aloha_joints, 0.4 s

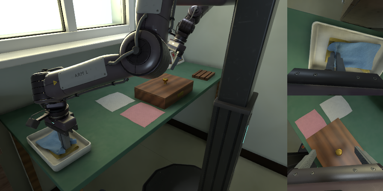R joints 11 80 -69 130 -17 -26 48, 274 -181 184, 27 38 -88, 82 -57 0, 110. L joints -12 23 17 76 -55 -59 131, 332 417 29, 0 0 -100, 100 7 0, 5. Torso joints 890. Base. Camera -196 668 482, 53 -72 -45, -81 -59 0
[-0.203, 0.395, 0.303, 1.330, -0.951, -1.027, 2.281, 0.04, 0.194, 1.399, -1.207, 2.267, -0.289, -0.452, 0.841, 1.00, 0.890, 0.000, 0.000, 0.000]

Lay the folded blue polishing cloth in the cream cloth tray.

[-0.193, 0.392, 0.353, 1.414, -1.074, -1.069, 2.360, 0.06, 0.194, 1.400, -1.206, 2.268, -0.290, -0.452, 0.842, 1.00, 0.890, 0.000, 0.000, 0.000]
